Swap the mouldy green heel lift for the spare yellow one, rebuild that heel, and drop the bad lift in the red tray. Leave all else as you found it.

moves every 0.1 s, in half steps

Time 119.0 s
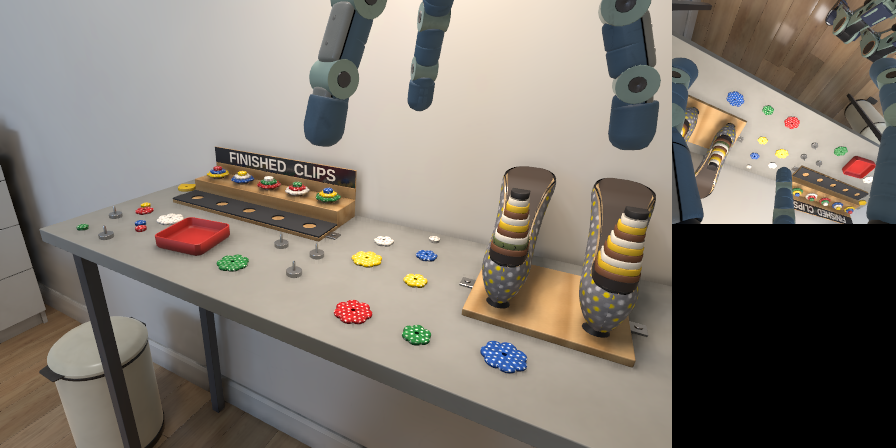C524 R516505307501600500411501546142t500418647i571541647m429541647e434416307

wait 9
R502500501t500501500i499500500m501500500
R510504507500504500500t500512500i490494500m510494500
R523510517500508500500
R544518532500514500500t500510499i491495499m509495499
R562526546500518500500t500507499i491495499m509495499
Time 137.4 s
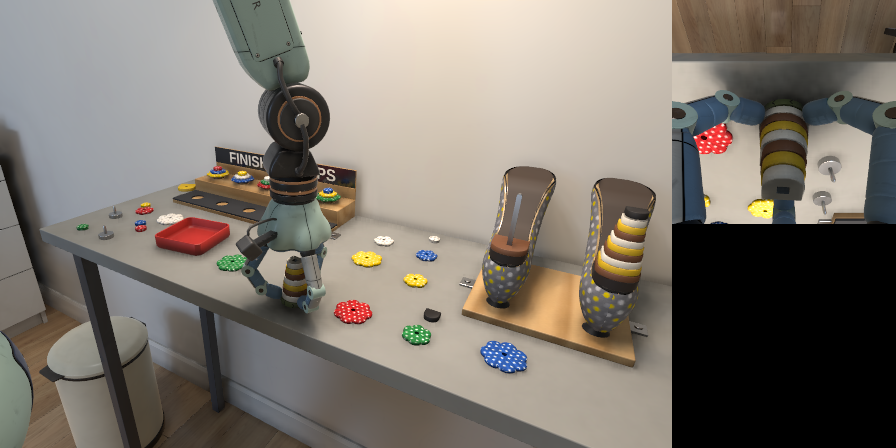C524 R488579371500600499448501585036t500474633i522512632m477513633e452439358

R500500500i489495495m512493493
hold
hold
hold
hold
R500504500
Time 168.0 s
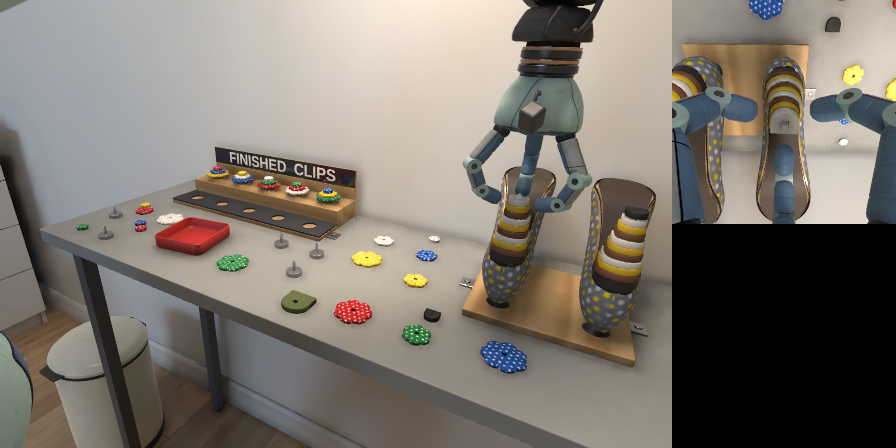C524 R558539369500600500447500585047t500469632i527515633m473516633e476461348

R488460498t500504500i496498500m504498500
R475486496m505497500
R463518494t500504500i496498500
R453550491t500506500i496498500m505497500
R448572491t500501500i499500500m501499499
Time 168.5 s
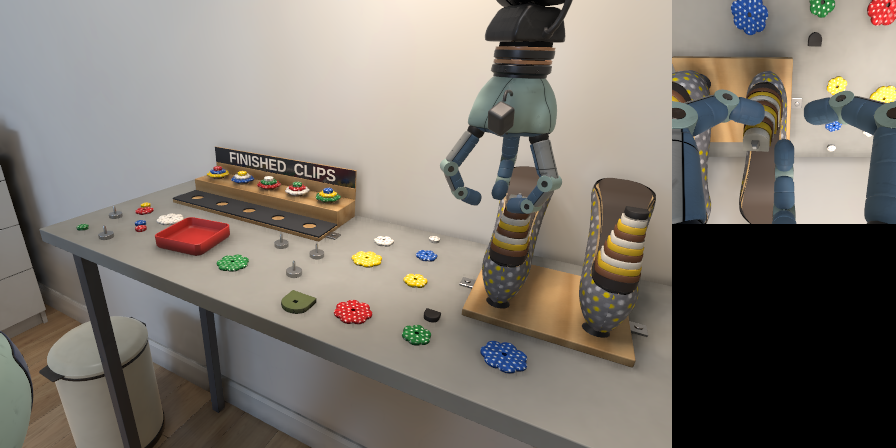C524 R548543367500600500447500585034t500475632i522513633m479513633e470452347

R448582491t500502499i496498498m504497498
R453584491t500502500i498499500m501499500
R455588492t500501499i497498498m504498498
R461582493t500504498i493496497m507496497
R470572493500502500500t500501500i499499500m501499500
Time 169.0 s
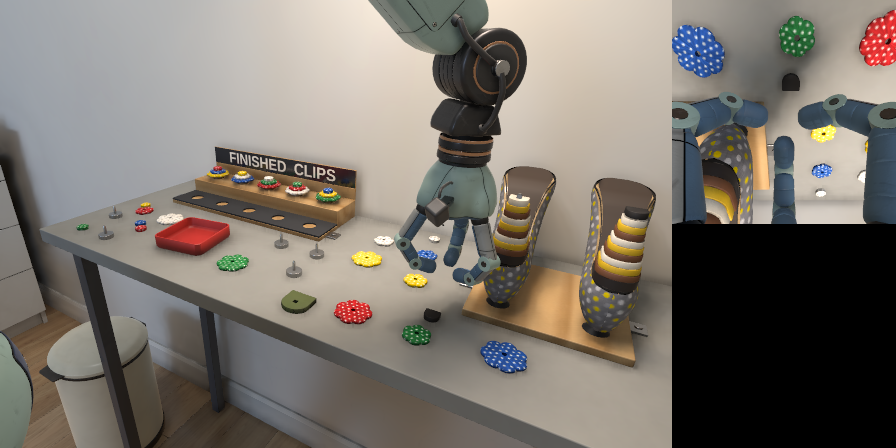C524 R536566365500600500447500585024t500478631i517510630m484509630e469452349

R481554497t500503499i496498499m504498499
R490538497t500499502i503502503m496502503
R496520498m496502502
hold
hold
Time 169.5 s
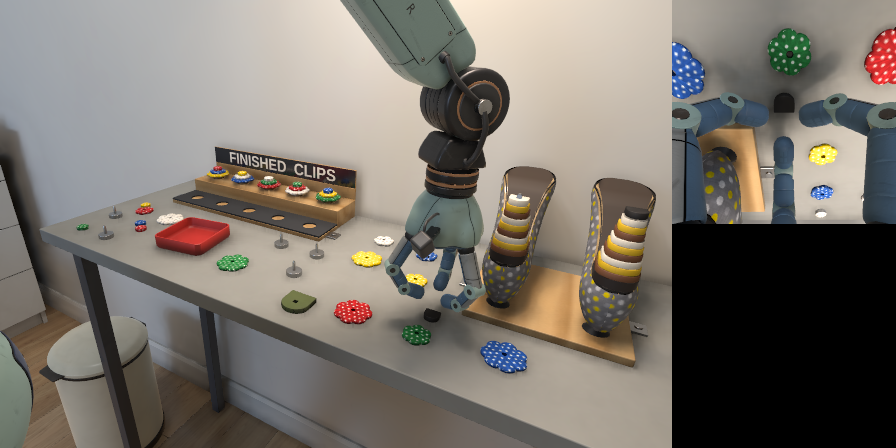C524 R535573365500600500448500585029t500478633i519511633m481511633e471455350

R500500500i501500500
hold
R500506500
R500514500
R500524500
R500534500
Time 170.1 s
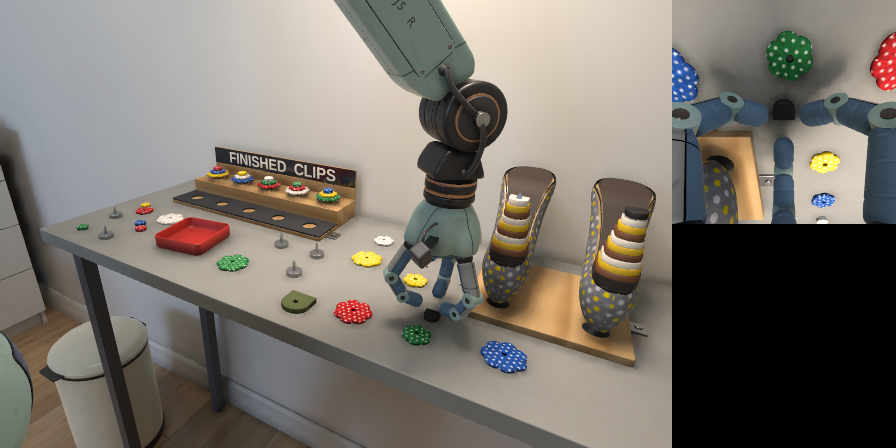C524 R534577365500600500448500585029t500477633i520511633m480511633e472456350

R500534500500498500500
R500524500
R500514500500500500500
hold
hold
Rt500506500i495497500m505498500
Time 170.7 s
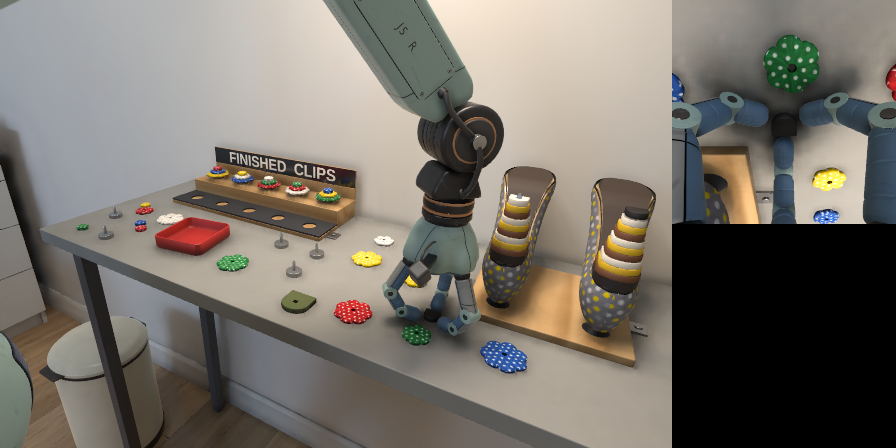C524 R535582365500600500447500585029t500477633i520511633m480511633e474460351

hold
Rm505498500
Rt500504500i495497500m505497500
Rt500504500i495497500
Rt500502498i495497497m504497497
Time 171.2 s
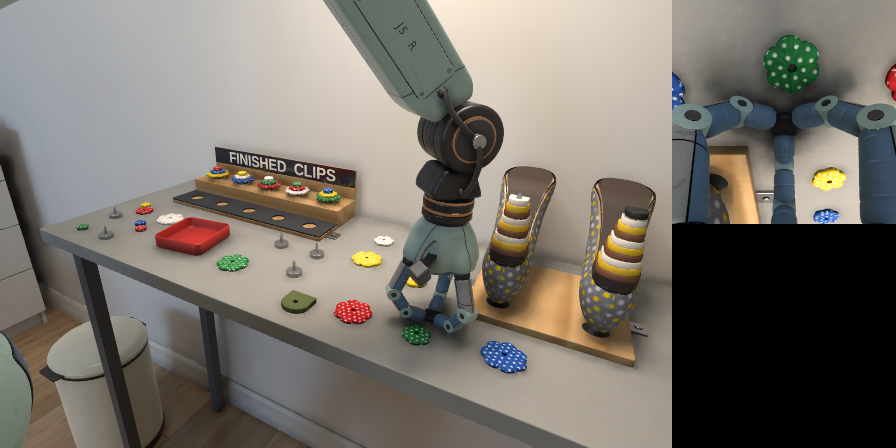C524 R535582365500600500447500585017t500484634i514508634m486509634e474460351

Rt500509492i486492488m514492488
Rt500515487i478488479m522487479
Rt500517487i477487478m523487478
hold
hold
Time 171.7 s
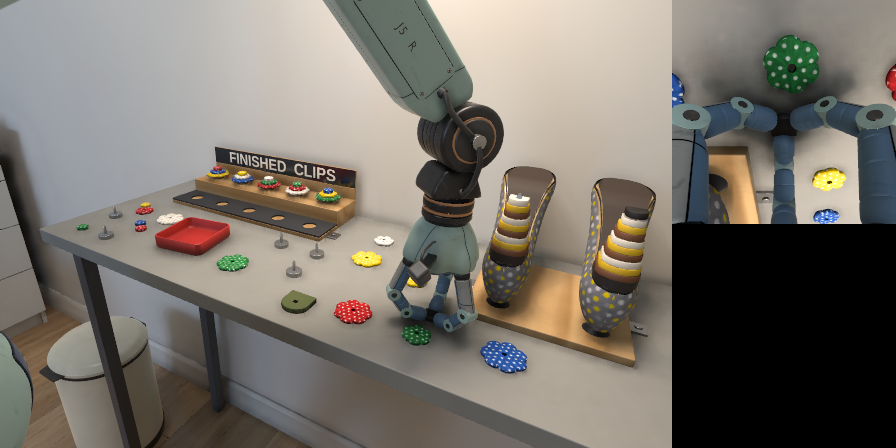C524 R535582365500600500447500585014t500485632i513507632m487508632e474460351

R500486500
R500466500
R502442501
R504426502
R511410501
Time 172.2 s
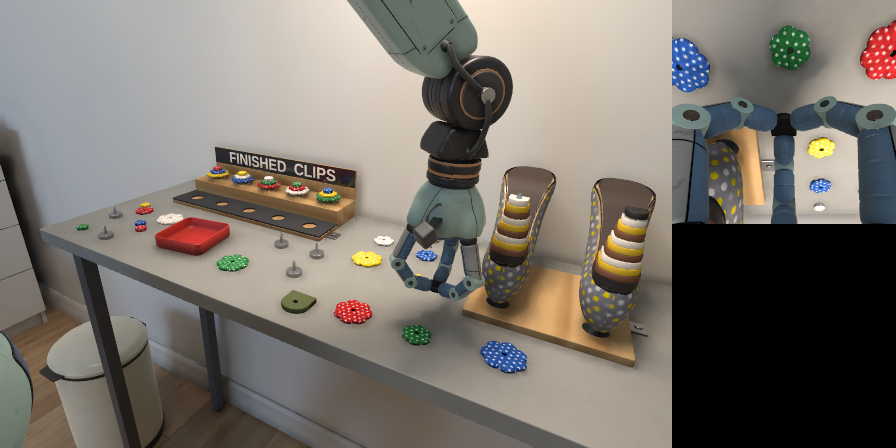C524 R535568365500600500447500585014t500485632i513507632m487508632e470453350

R519402503
R527400505
R533404506
R542408506
R550414508
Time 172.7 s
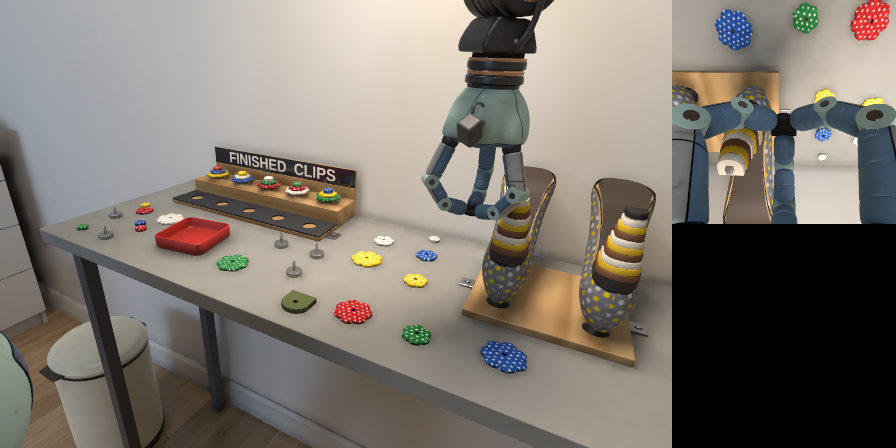C524 R544541366500600500447500585014t500485632i513507632m487508632e466447347

R556426509
R559446508
R553476507
R540504505
R520520504
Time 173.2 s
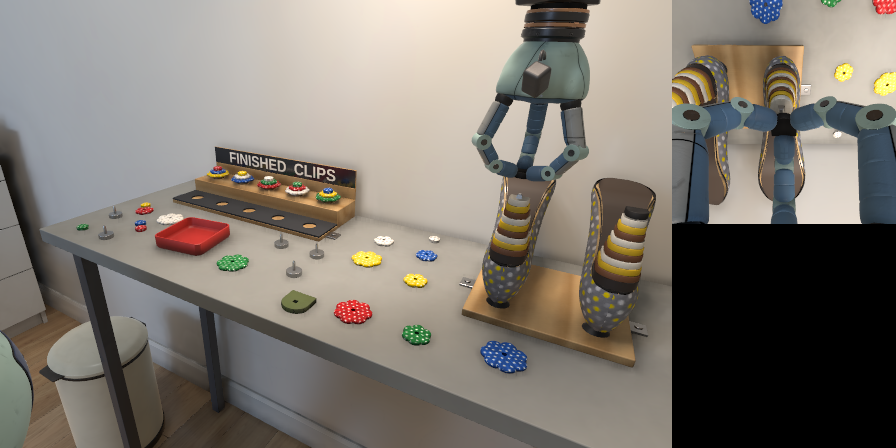C524 R557533368500600500448500585014t500485632i513507632m487508632e474457347

R508524502
R502514501
R500506500
hold
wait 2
R500506500
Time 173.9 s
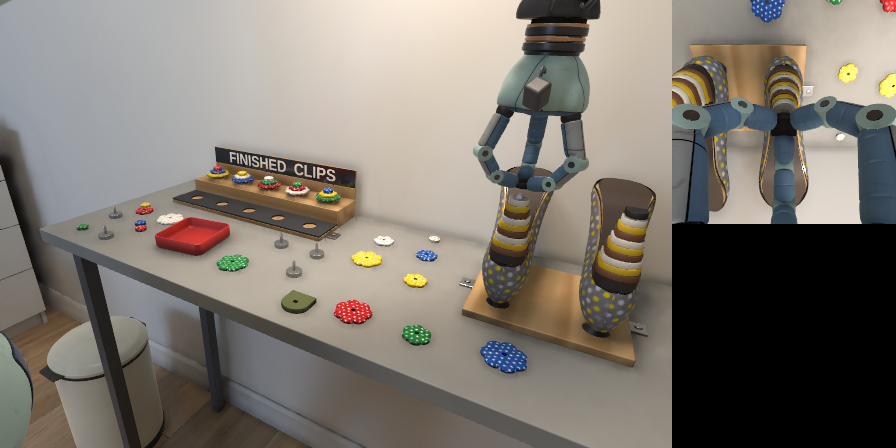C524 R557535368500600500447500585015t500485632i513507632m487508632e475459347

R500510500500502500500
R500510500
R500510500
R498510499
R498510499
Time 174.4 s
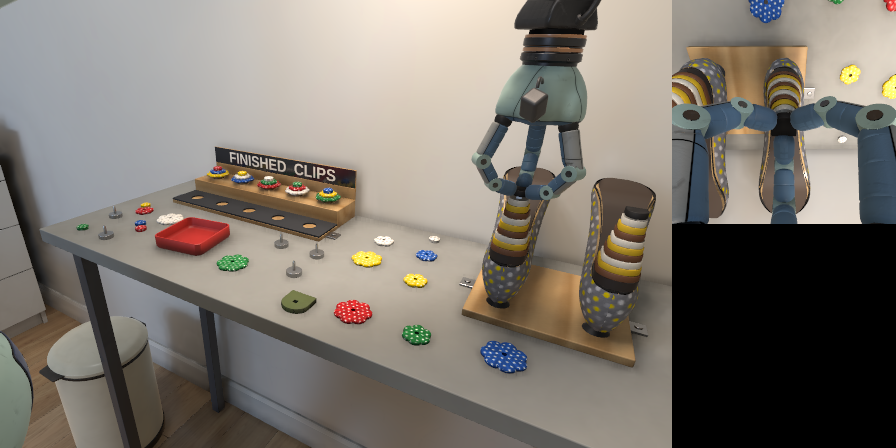C524 R557538368500600500448500586015t500485632i513507632m486508632e475460347

R500510500
R501512498
R499514497
R499518497
R499522497
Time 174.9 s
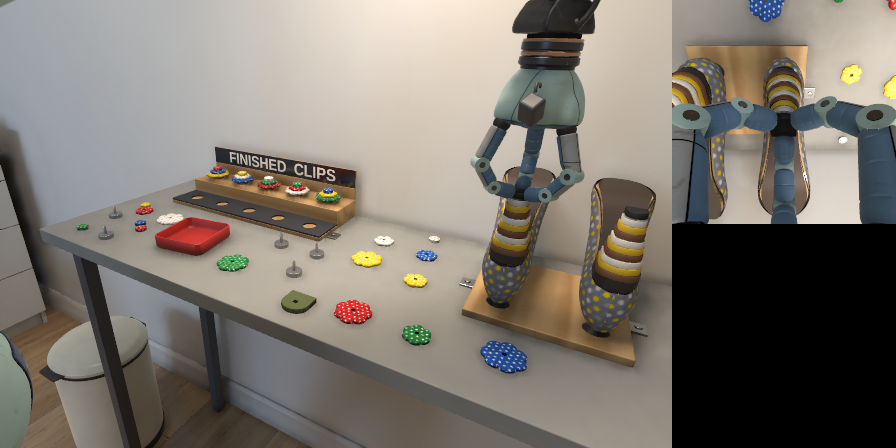C524 R557539368501600500448500585015t500485631i513507632m486508632e475460347

R499524497
R499528497
R499532497
R499532497
R504502500500500500500
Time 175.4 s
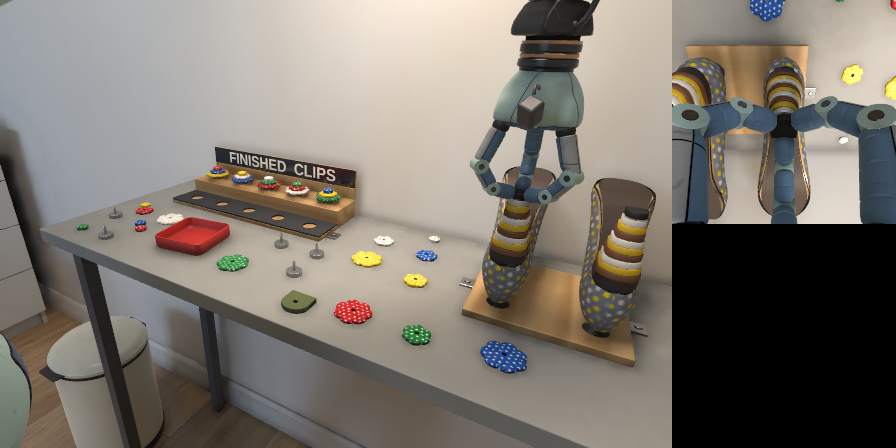C524 R557539368501600500448501585015t500485630i513508631m486508631e475460347

R503500499499500502500
hold
hold
hold
hold
R499498497
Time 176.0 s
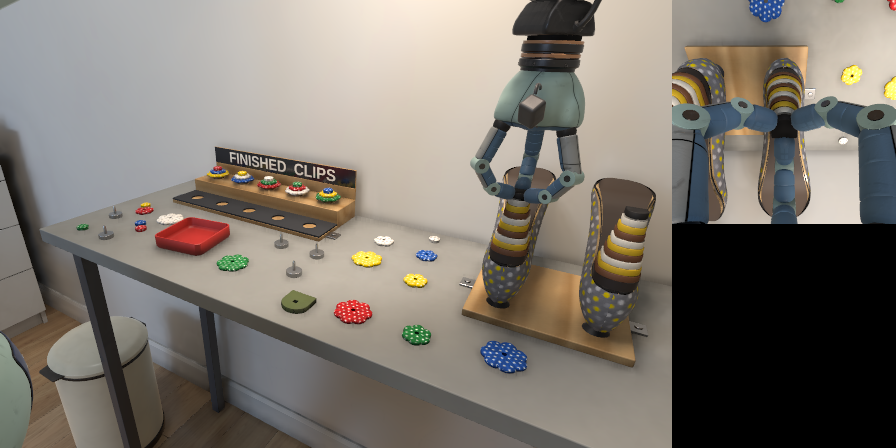C524 R557539368500600500448500585015t500485631i513508632m486508632e475460347

R499496497
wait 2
R499498497t500509495i487492491m513492491
Rt500501500i499500500m501500500
R499486497t500498500i502501500m499501500
R498474499t500495500i504502500m497502500
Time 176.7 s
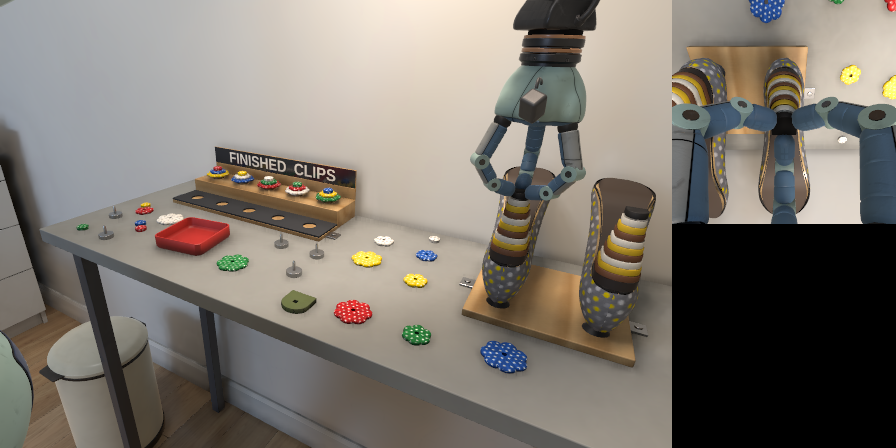C524 R557537368500600500448501585017t500484631i514508632m485509632e475459347

R487472500t500489500i510505500m492505499
R470478500t500484502i514508502m486508502
R444498502t500487502m488506502
R421520504t500493502i507504502
R410534503m497501501
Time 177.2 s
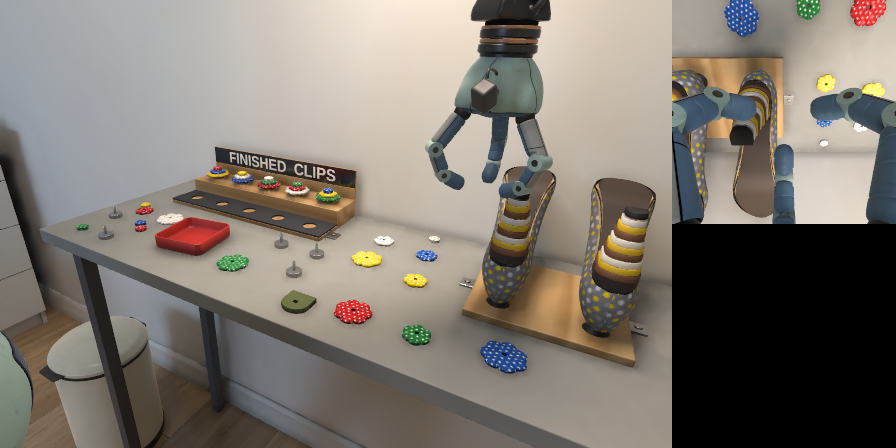C524 R543537368501600500448501585050t500467634i528516634m472516634e466447348

R409542502t500499501
R409550502
R411552501
R410552503
R410554503
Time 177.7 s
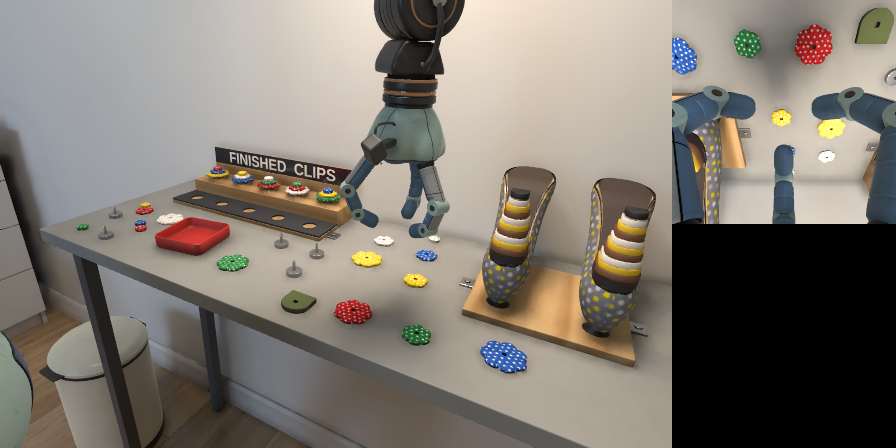C524 R519551369501600500448500585051t500466635i529516634m471517634e454436349

R413554502
R414556500
R415558503
R418558502
R428552500
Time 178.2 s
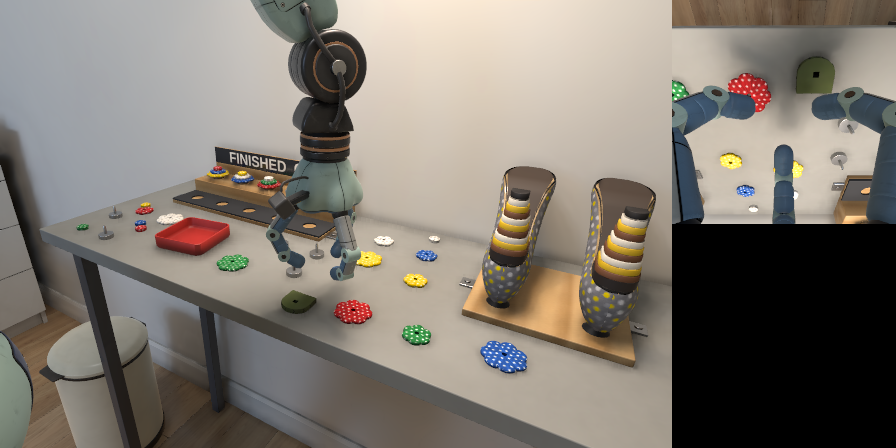C524 R495567370501600500448500585051t500466635i529516634m471517634e449434353

R441544501
R460534499499500502500
R477522501
R491510500
hold
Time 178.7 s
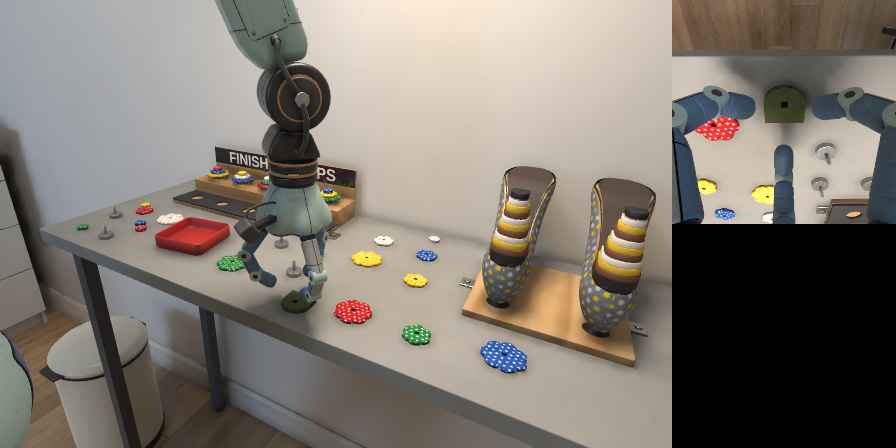C524 R487573370500600500448500585051t500466635i529516634m471517634e449435356

R500500500
hold
hold
R502508501
R501520503
R501532503500498500500
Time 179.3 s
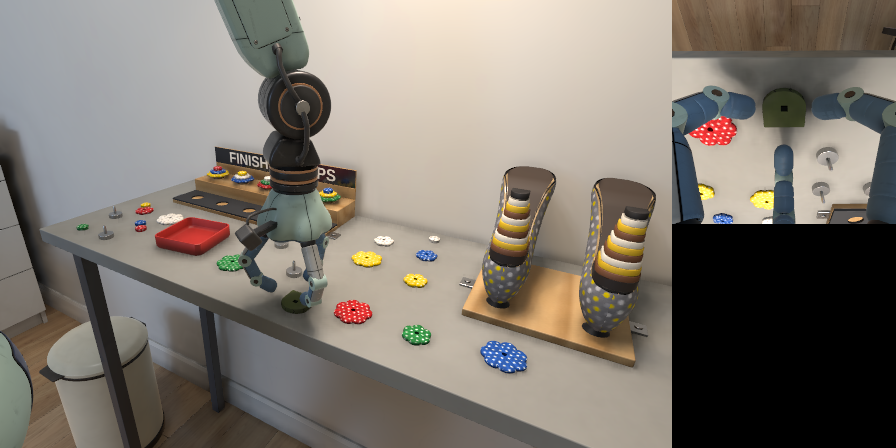C524 R488576371500600500448500585051t500466635i529516634m471517634e450437357

R499538502
R500530500
R500520500
hold
hold
Rt500506498i496498498m505498498
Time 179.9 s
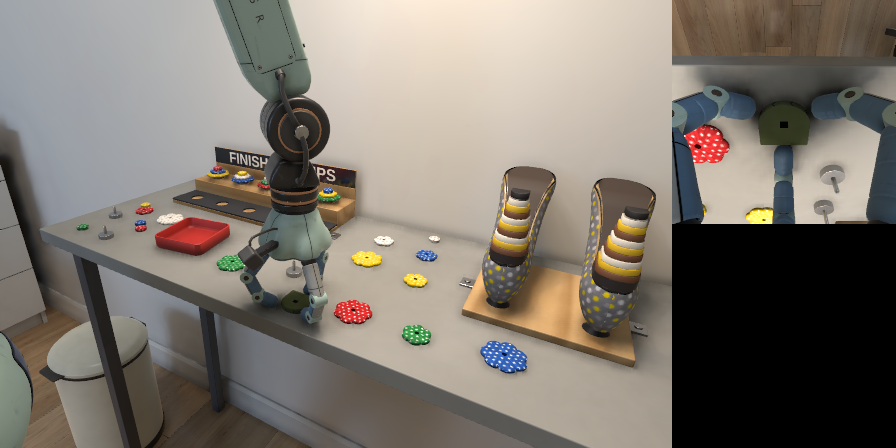C524 R488582371500600500447500585051t500466634i529516634m471516634e454441359

hold
R500502500m504498499
Rt500501500i495497500m504497500
Rm504497500
Ri496498500
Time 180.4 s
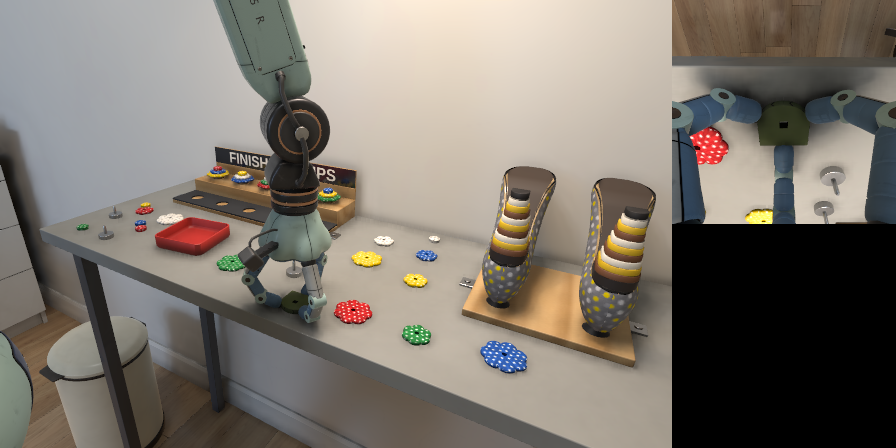C524 R488582371500600500447500585040t500471633i524513633m476513633e454441359

Rt500503498i493497497m507496497
Rt500507496i489494494m511494494
Rt500509495i487493492m514493492
Rt500508496i488493493m513494493
hold
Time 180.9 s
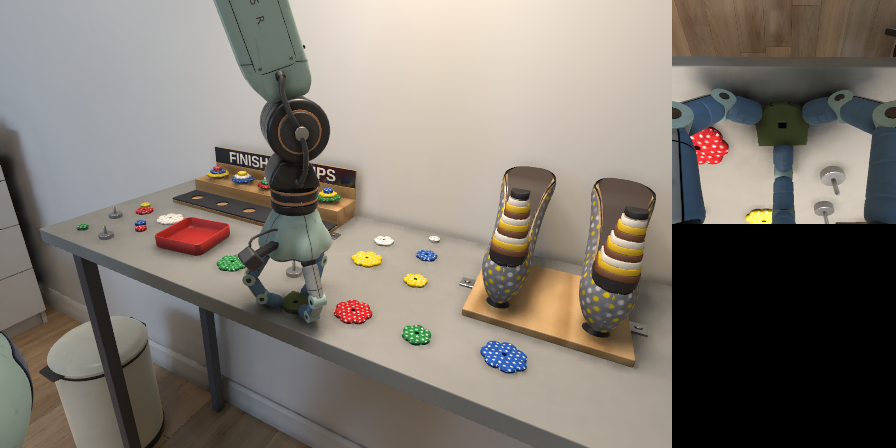C524 R488582371500600500447500585037t500472632i523512632m477512632e454441359

hold
R500484500
R500468500
R499454502
R495446506
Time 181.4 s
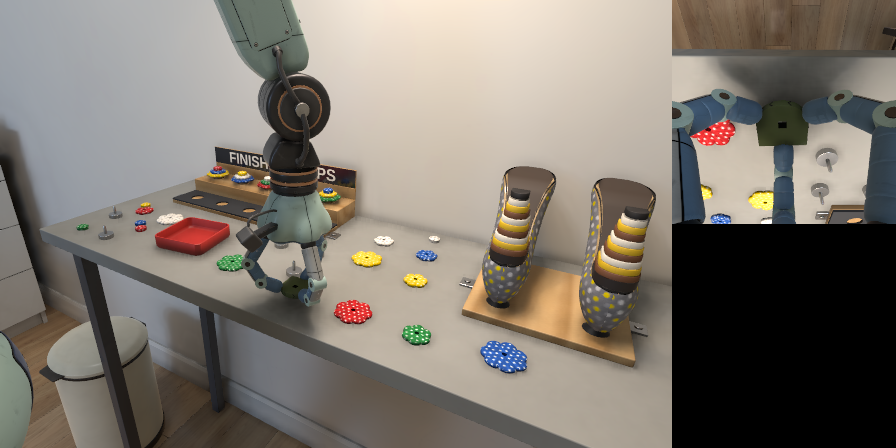C524 R487574371500600500447500585037t500472632i523512632m477513632e450437357

R474444525
R452452545
R435462559
R426470567
R424480571
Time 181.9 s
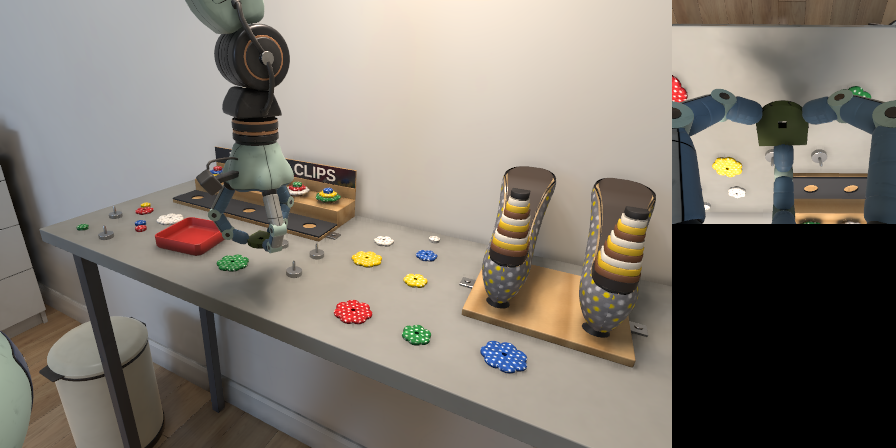C524 R472563385500600499447501585037t500472632i523512632m477513632e436428358

R424486571m512493494
R423490570
R423496570
R422502572
R422506572
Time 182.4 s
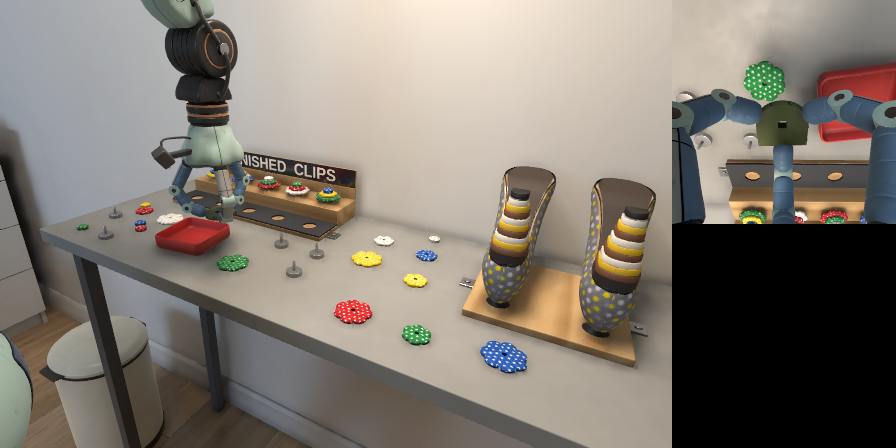C524 R451562405500600499447501585037t500472632i523512632m477512632e425427365

R423514570
R427524566
R439538556
R455546542
R474540523
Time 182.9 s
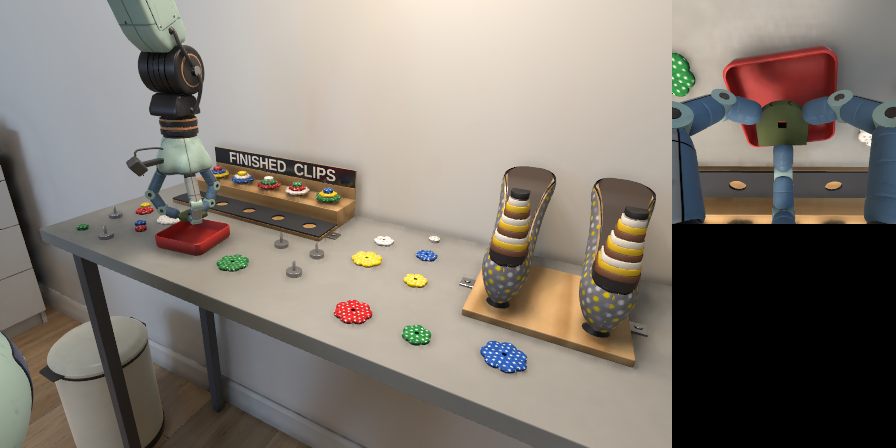C524 R435571420500600499447501585037t500472632i523512632m477512632e420434377

R492528507
R500514500
hold
hold
Rt500506498i490495495m509494495
Rt500502500i497498499m503498499
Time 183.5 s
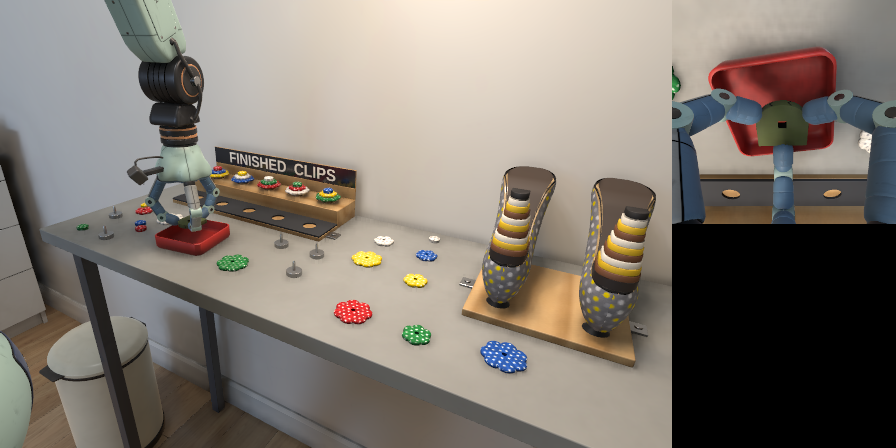C524 R434574421500600500447500585037t500472632i523512632m477512632e420436380

Rt500499500i501500500m499501500
Rt500497499i503502500m498502500
Rt500495501i504503500m496503500
Rt500492505i508505504m493505504
Rt500496503i505504503
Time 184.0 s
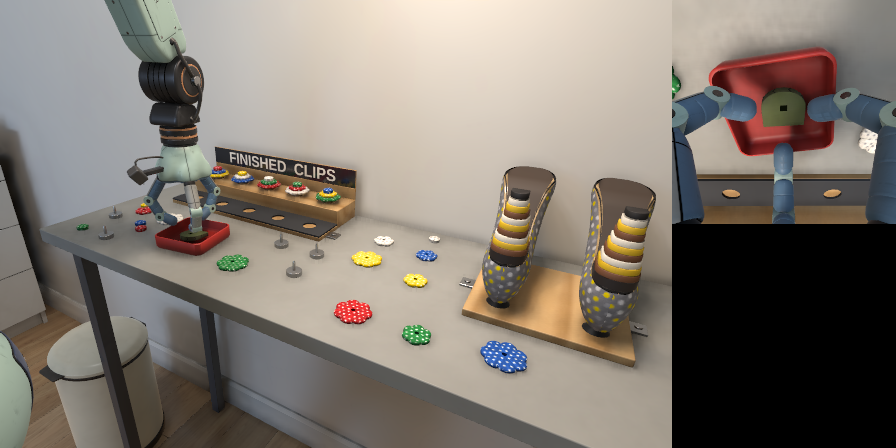C524 R434574421500600500447500585049t500466634i528515634m473515634e420436380

Rm497502502
R500498500
R500484500t500501500
R500464500
R500436500
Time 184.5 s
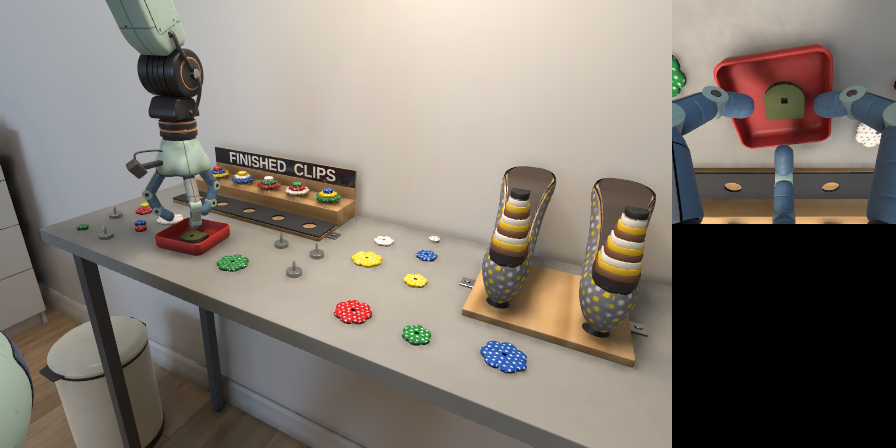C524 R434570421500600500447500585054t500465636i530517636m470517636e420434377

R500416500t500498503i505503506m495503506
R500410500t500487511i511507511m489507511
R500418500m490506509
R500438500
R500462500
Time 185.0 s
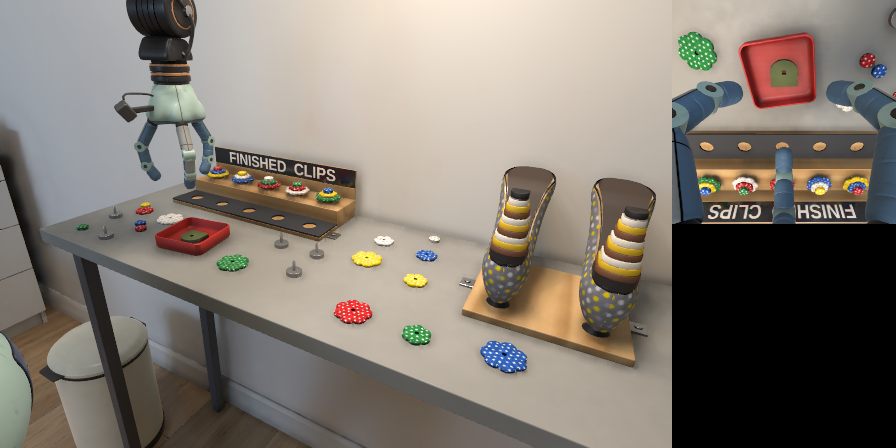C524 R434548420500600500447500585079t500453647i541524646m459524646e415424364

R501484503
Rt500499500
hold
hold
hold
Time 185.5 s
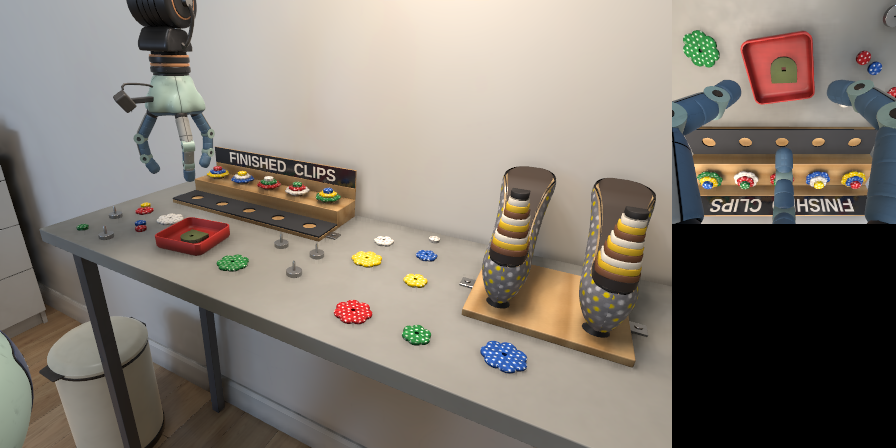C524 R434546421500600500447500585080t500452647i542524647m458524646e414423363

hold
hold
hold
hold
hold
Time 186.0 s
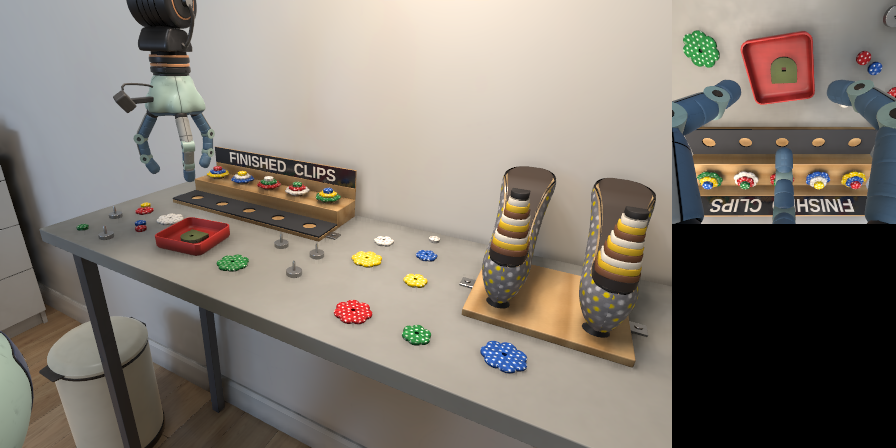C524 R434546421500600500447500585080t500452647i542524647m458524646e414423363

done
